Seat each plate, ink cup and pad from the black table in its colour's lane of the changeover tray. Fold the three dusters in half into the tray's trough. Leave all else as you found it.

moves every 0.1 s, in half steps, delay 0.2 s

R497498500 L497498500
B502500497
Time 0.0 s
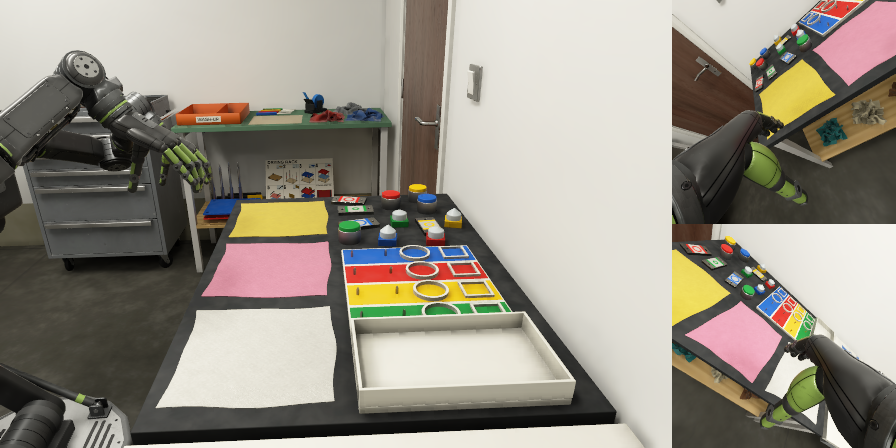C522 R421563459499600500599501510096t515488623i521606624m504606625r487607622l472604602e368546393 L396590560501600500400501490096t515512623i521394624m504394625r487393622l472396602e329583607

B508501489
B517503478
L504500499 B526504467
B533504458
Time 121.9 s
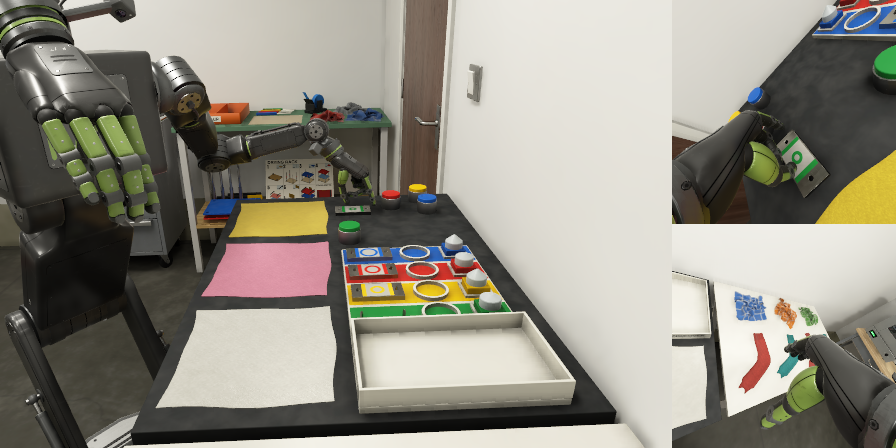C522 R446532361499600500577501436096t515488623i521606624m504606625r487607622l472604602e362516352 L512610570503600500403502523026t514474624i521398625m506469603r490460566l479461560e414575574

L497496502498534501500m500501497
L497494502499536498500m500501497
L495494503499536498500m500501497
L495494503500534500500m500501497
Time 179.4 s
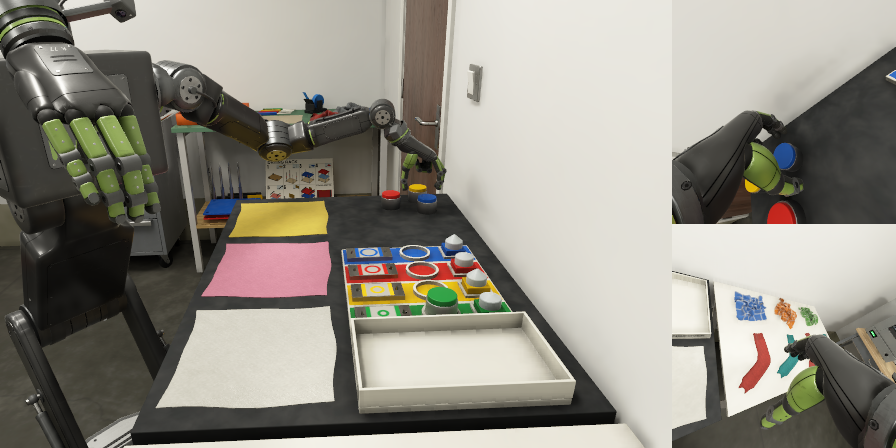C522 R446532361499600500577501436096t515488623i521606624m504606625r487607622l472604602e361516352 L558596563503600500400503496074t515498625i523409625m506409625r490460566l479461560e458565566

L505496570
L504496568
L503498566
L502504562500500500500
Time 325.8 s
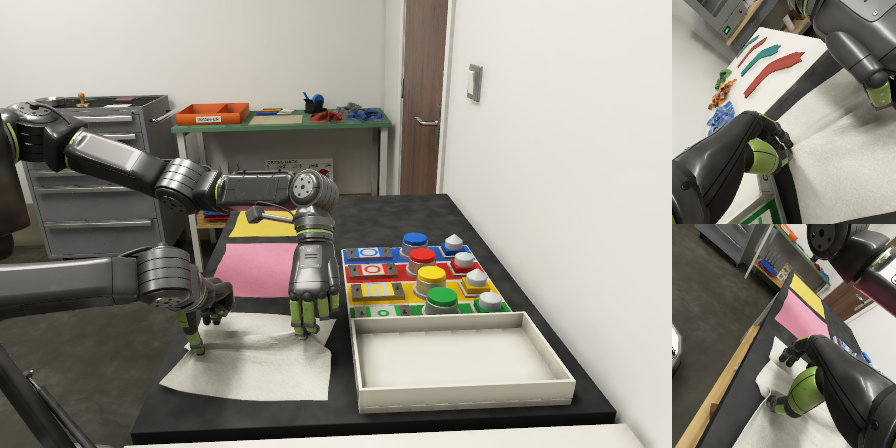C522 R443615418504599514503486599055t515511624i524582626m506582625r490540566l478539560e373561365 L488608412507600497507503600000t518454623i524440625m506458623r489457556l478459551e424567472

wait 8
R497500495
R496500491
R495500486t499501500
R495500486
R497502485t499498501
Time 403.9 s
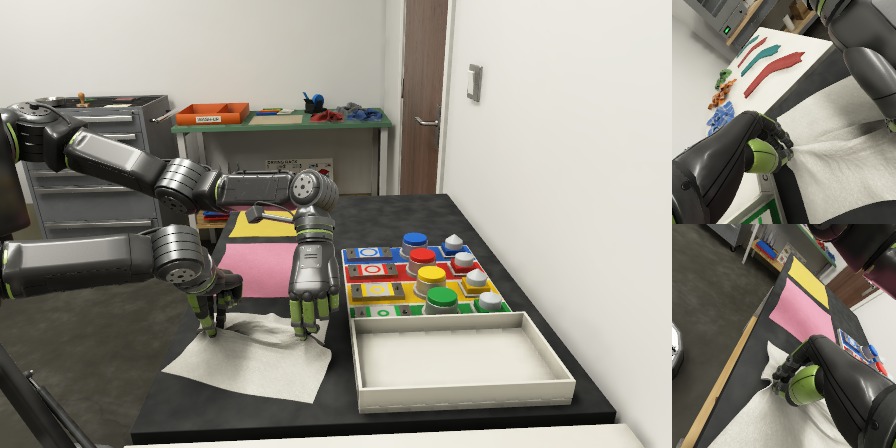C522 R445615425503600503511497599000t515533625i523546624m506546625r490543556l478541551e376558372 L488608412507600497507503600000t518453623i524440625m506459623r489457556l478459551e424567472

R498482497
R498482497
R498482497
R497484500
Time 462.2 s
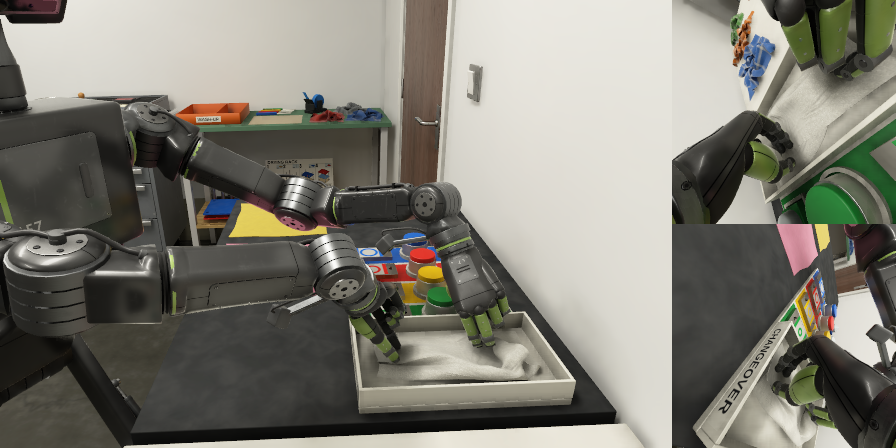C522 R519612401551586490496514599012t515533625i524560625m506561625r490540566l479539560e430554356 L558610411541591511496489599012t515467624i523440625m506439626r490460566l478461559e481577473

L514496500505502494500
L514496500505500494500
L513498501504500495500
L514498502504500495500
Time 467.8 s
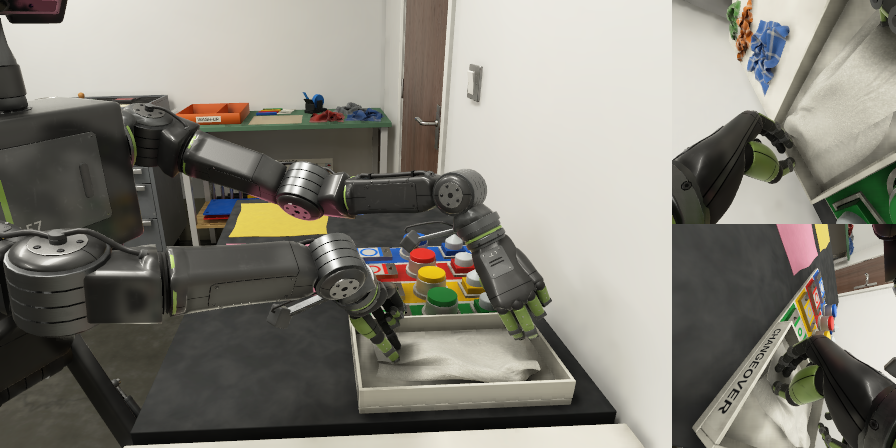C522 R519612401551586490496514599012t515533625i524560625m506561625r490540566l479539560e430554356 L570603403552584517496483598013t515467624i524439625m506439626r490460566l478461559e484566459

Ri500502501 L496522501
L496516501
L497510500
hold
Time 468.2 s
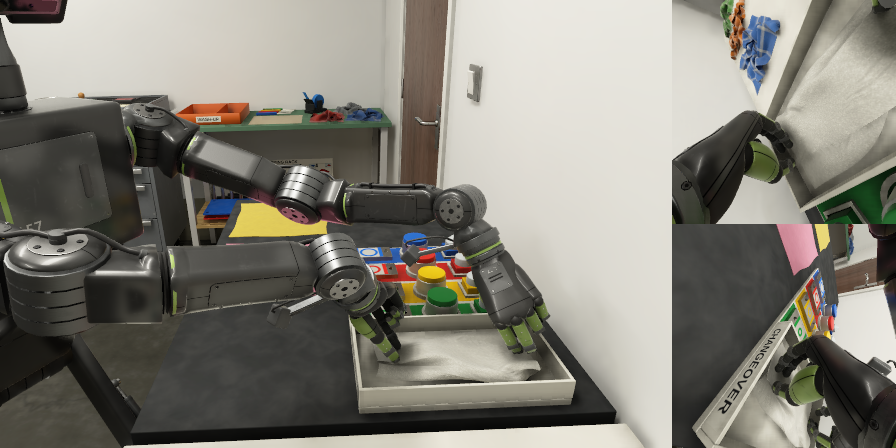C522 R519612401550586490496514599012t515533625i524560625m506561625r490540566l479539560e430554356 L570608403552584517496483598013t515467624i524439625m506439626r490460566l478461559e483568459

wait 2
Ri501502501
hold
L496496501
Ri501503500
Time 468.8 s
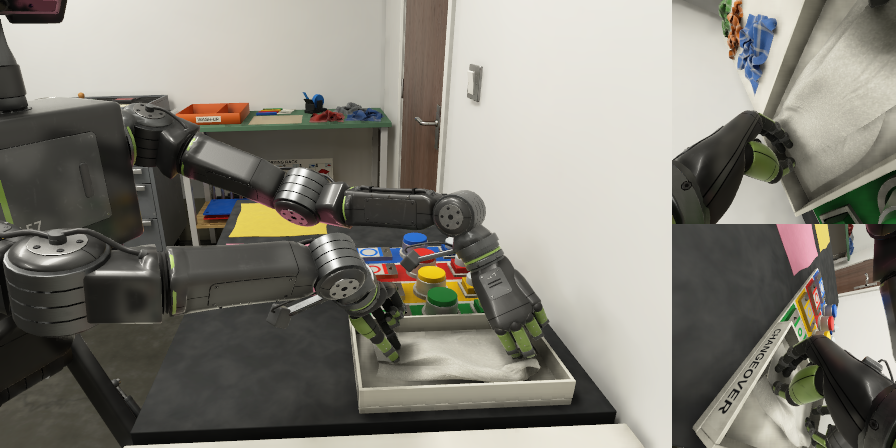C522 R519612401550586490496514599012t515533625i524560626m506561625r490540566l479539560e430554356 L570610403552584517496483598013t515467624i524439625m506439626r490460566l478461559e483568458

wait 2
L497496502
L496498505502500499500
L496498508
L496498508502500499500
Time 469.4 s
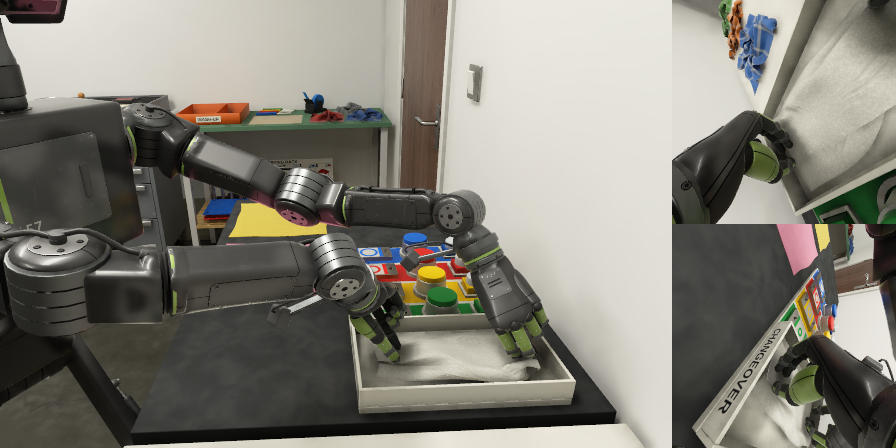C522 R519612401551586490496514599012t515533625i524561625m506561625r490540566l479539560e430554356 L570609404552584517496483598013t515467624i524439625m506439626r490460566l478461559e483569459

L495498511
L495498511503500500500
L496498508
Ri500502501 L496498508502502499500
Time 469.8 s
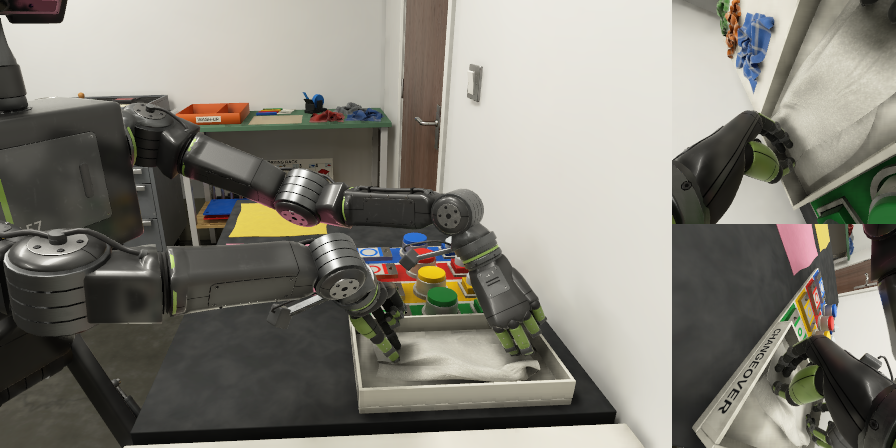C522 R519612401551586490496514599012t515533625i524561625m506561625r490540566l479539560e430554356 L570610406552583518496481598013t515467624i523439625m506439626r490460566l478461559e483570461

L496498508502502499500
L497498510502500499500
L497498507
L496498505
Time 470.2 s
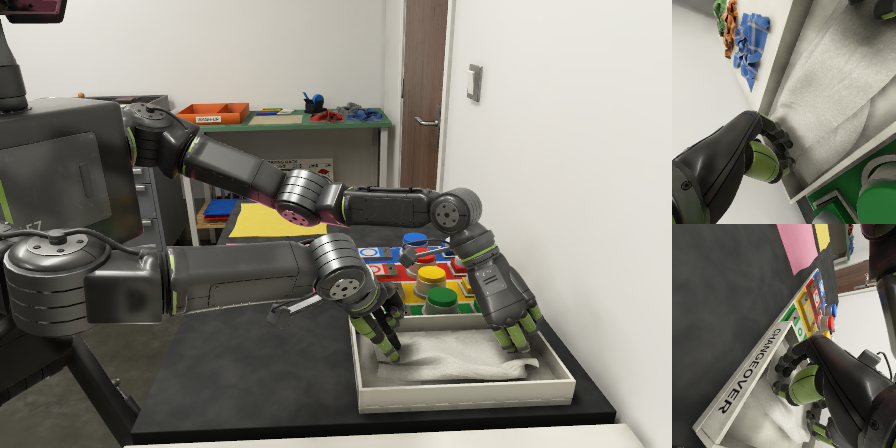C522 R519612401551586490496514599012t515533625i524560625m506561625r490540566l479539560e430554356 L570610407553583519497480598013t515467624i523439625m506439626r490460566l478461559e483570462

hold
hold
L497498500i500501500
hold
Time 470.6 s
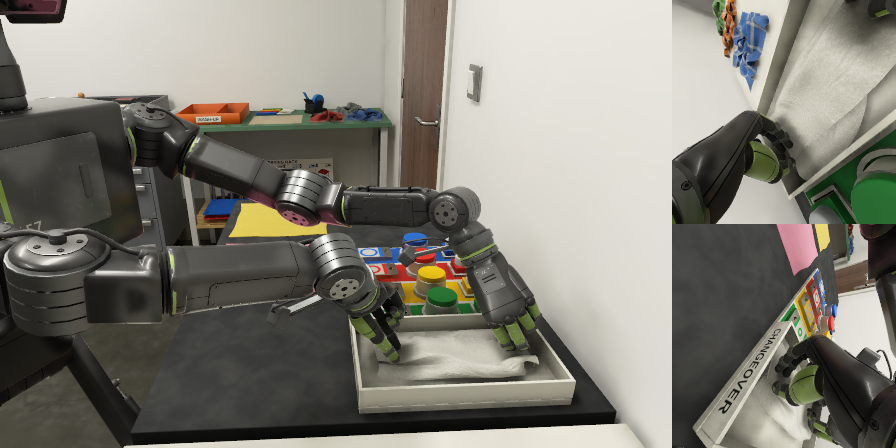C522 R519612401550586490496514599012t515533625i523560626m506561625r490540566l479539560e430554356 L570610409553583519496480598013t515467624i523440625m506439626r490460566l478461559e483571463

L497498500503500500500
Ri501502500 L498496501i501500501
L498496504506500501500
L497496507
L496496508503500500500i500499500
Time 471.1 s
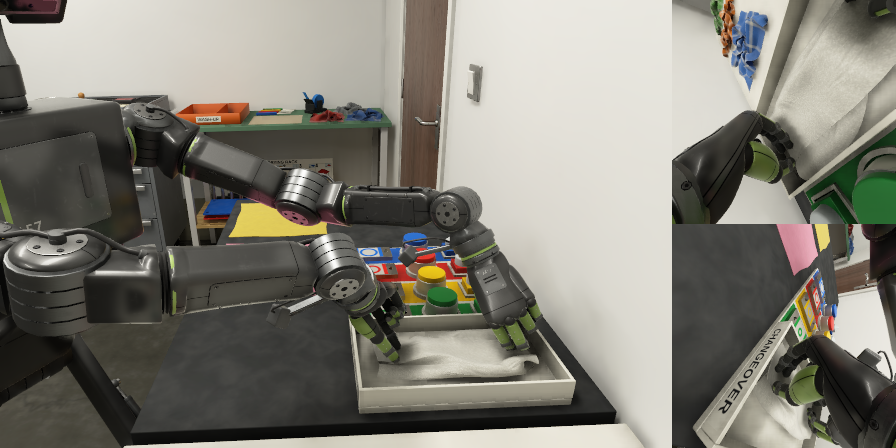C522 R519612401551586490496514599012t515533625i524560625m506561625r490540566l479539560e430554356 L570610409552583521496478597012t515467624i524441626m506439626r490460566l478461559e484569462

L497498510503498500500
L497498510
Ri501502501 L497496510503500500500i500499500
L495496511
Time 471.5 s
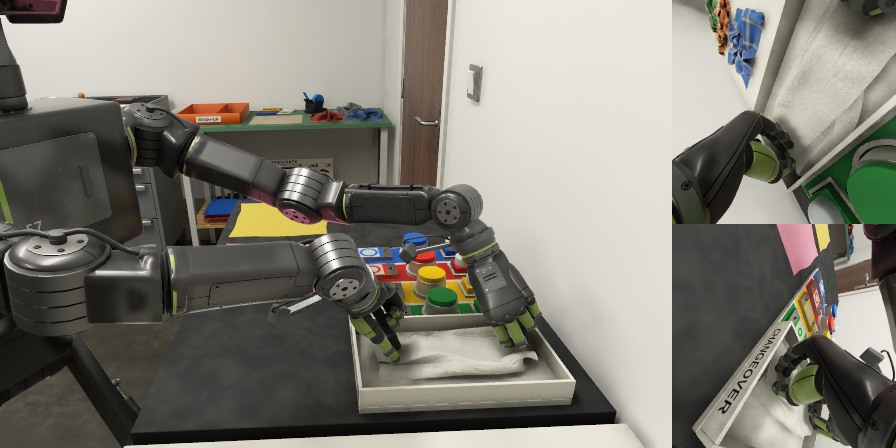C522 R519612401551586490496514599012t515533625i524560625m506561625r490540566l479539560e430554356 L570610411552583523496476597012t515467624i524440626m506439626r490460566l478461559e484569463

L497498510503500498500
L496498508
L497496507
Ri500502501 L496498505501500502500
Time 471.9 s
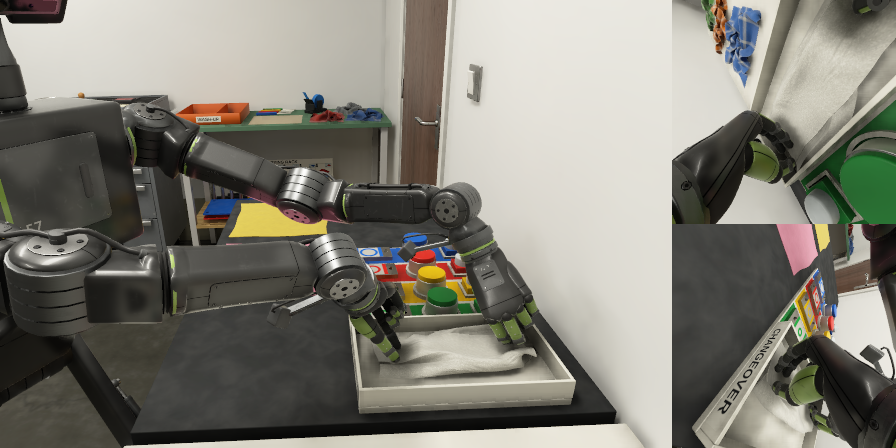C522 R519612401551586490496514599012t515533625i524560625m506561625r490540566l479539560e430554356 L569610413552582524496474596013t515467624i524440626m506439626r490460566l478461559e484570465

L497498502
hold
hold
L497488500497500500500i500499499
L496478498494500499500
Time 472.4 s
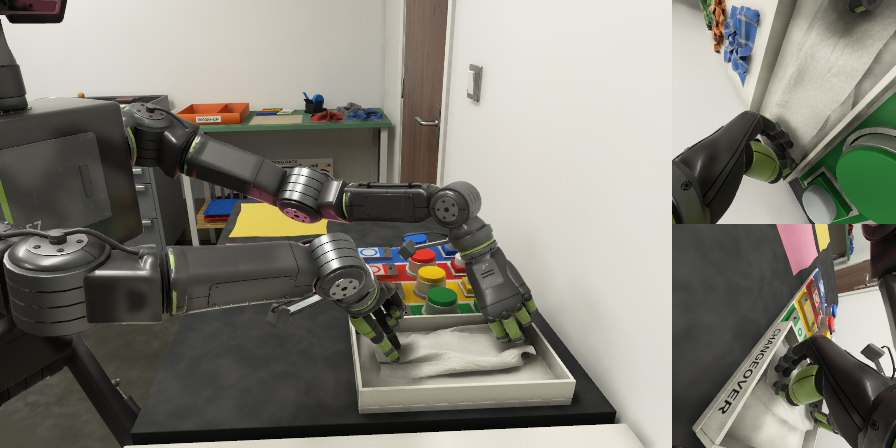C522 R519612401551586490496514599012t515533625i524560626m506561625r490540566l479539560e430554356 L569610414551582525496473596013t515467624i524440626m506439626r490460566l478461559e484570465

L494468499492500499500
L493464497492500499500i500500501
L495462496489500498500i500501501
L493460493487500499500
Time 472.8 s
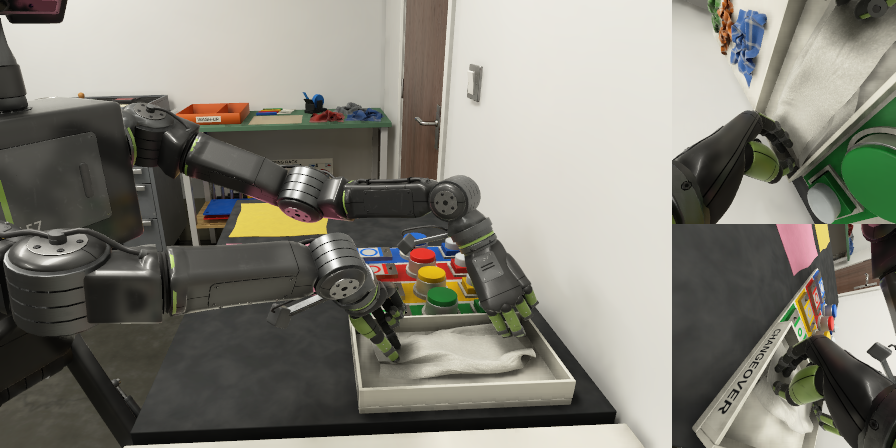C522 R519612401550586490496514599012t515533625i524560626m506561625r490540566l479539560e430554356 L569605413552583521496478597013t515467624i524439625m506439626r490460566l478461559e484570467

L489462488488500501500
L488462484487500502500
L487464482487500502500
L486466483488500504500
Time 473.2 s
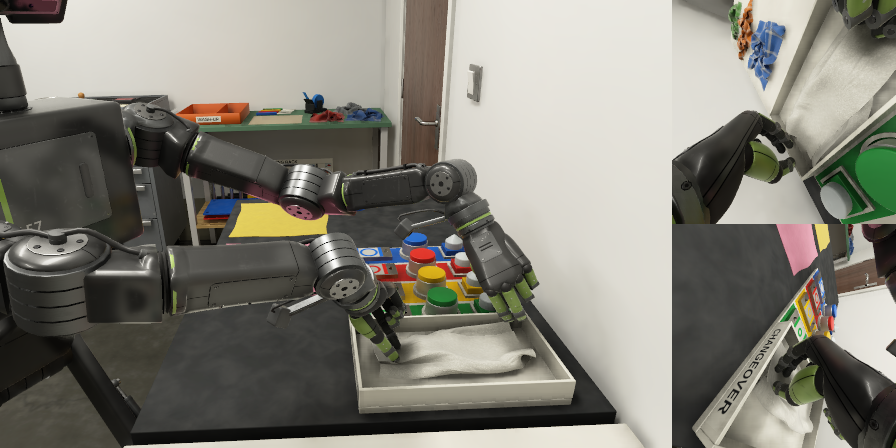C522 R519612401550586490496514599012t515533625i524560626m506561625r490540566l479539560e430554356 L568598412552584514496486599012t515467624i524440626m506439626r490460566l478461559e484570469

L486468483488500504500
L488470484488500501500
Ri501503500 L491476487493500500500
L491484491496500501500
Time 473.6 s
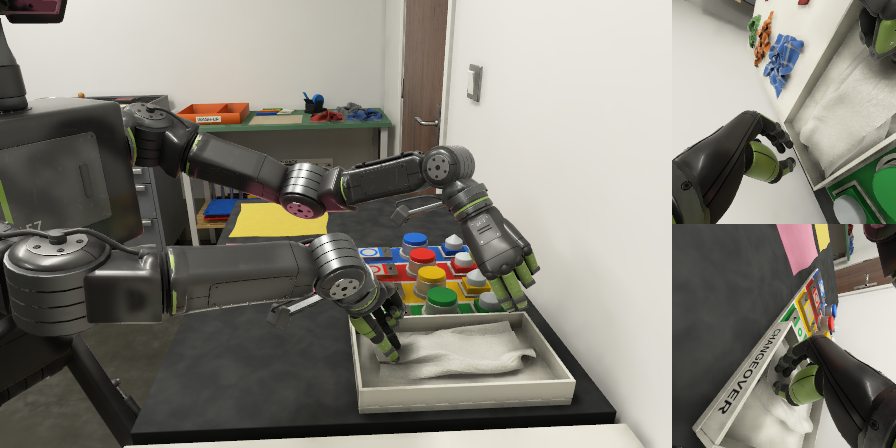C522 R519612401550586490496514599012t515533625i524560626m506561625r490540566l479539560e430554356 L566591407550586505496496600012t515467624i524440626m506439626r490460566l478461559e484569469

L494490495
hold
hold
Ri500502501
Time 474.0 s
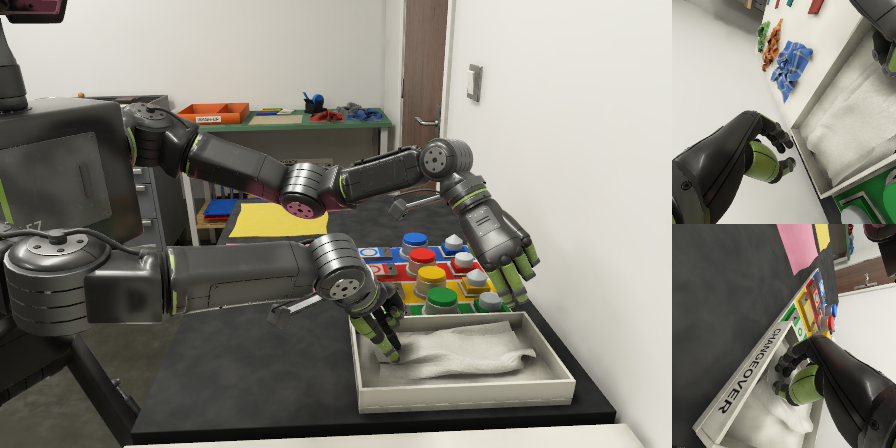C522 R519612401551586490496514599012t515533625i524561625m506561625r490540566l479539560e430554356 L565588405550586502496499600012t515467624i524440626m506439626r490460566l478461559e484569469

L497498500
L500508497
L504520495499500498500
L509532491
L510540490
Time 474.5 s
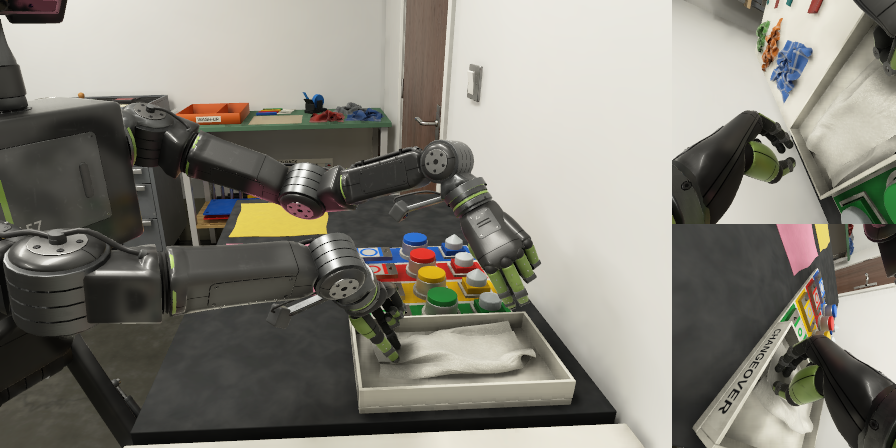C522 R519612401551586490496514599012t515533625i524560625m506561625r490540566l479539560e430554356 L565589405550586502496499600012t515467624i524440626m506439626r490460566l478461559e484569469

L511544487499500498500
L510542490
L507532493
Ri501502500 L504518495
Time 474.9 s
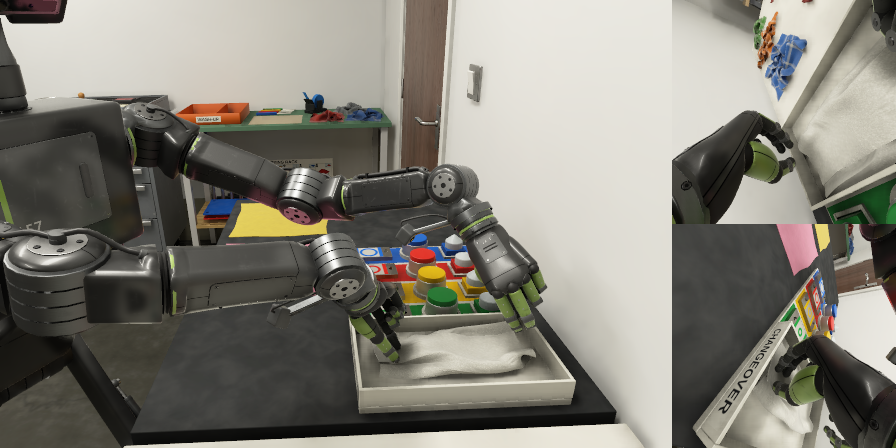C522 R519612401550586490496514599012t515533625i523560625m506561625r490540566l479539560e430554356 L569600403551586502496500600012t515467624i524440626m506439626r490460566l478461559e483571465

L499506496
hold
Ri501501501
hold
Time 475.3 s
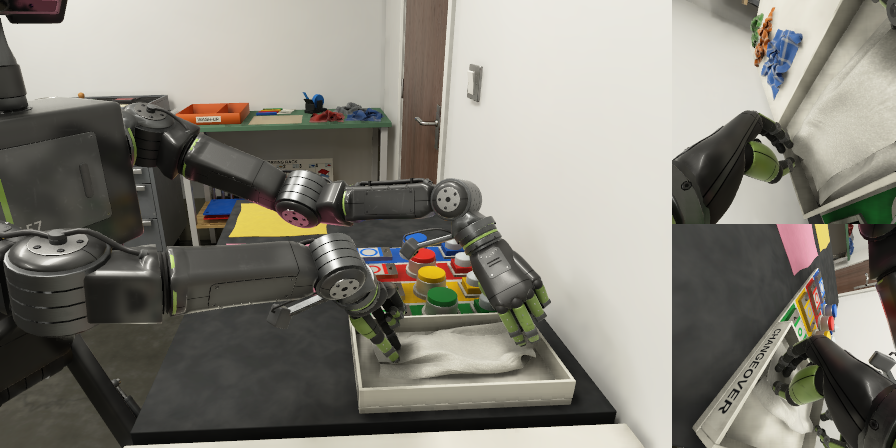C522 R519612401551586490496514599012t515533625i524560625m506561625r490540566l479539560e430554356 L570603402551586502496500600012t515467624i524440626m506439626r490460566l478461559e483571463

L496498501
L497502500
Ri500502501 L497506500
L496506498
L496508498
L496508498
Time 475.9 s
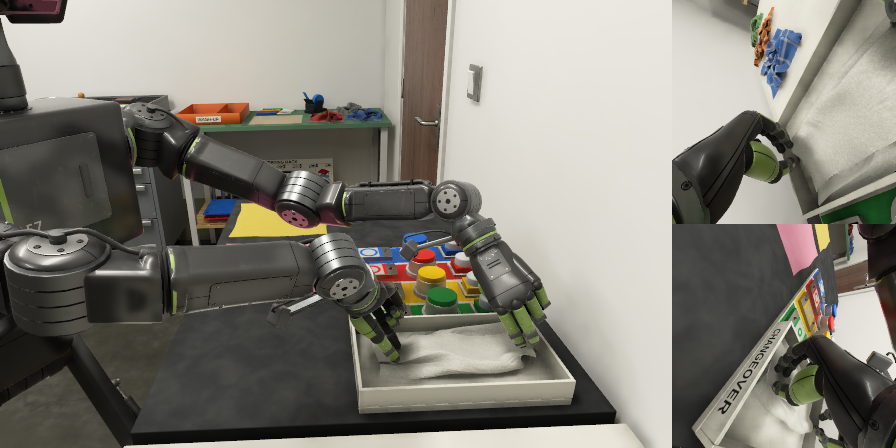C522 R519612401551586490496514599012t515533625i524560626m506561625r490540566l479539560e430554356 L570604402551586502496500600012t515467624i524440626m506439626r490460566l478461559e483572463

L496506498
Ri500502500 L497506500
L497508500
L496508498
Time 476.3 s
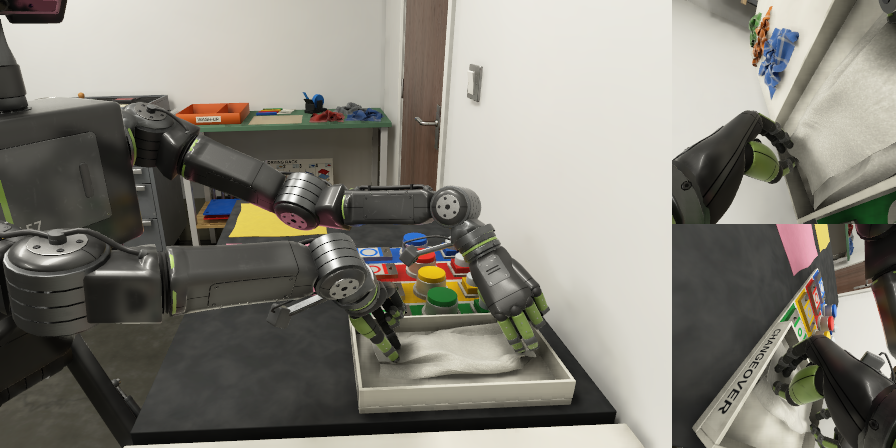C522 R519612401550586490496514599012t515533625i524560626m506561625r490540566l479539560e430554356 L570606401551586502496500600012t515467624i524440626m506439626r490460566l478461559e483572462

Ri501502500 L496506498502500499500
L496508498
L496510498
L496508498
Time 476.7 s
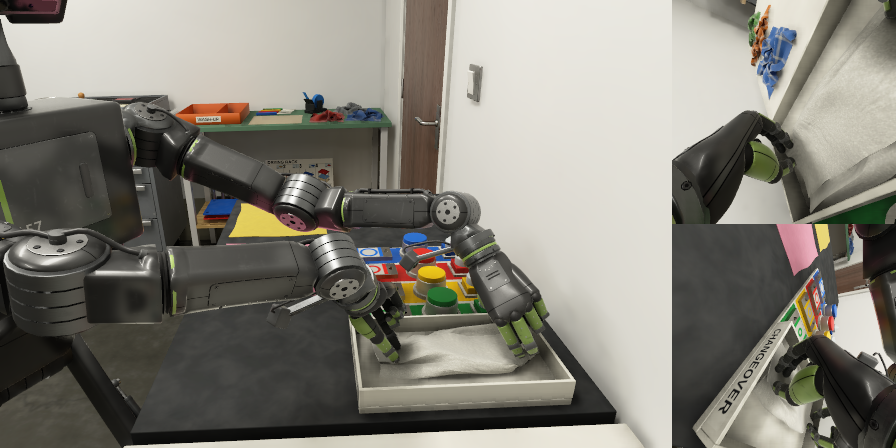C522 R519612401550586490496514599012t515533625i524560625m506561625r490540566l479539560e430554356 L570608401552586502496500600012t515467624i524440625m506439626r490460566l478461559e482573462

L496506498
hold
Ri500502501
Li500498500
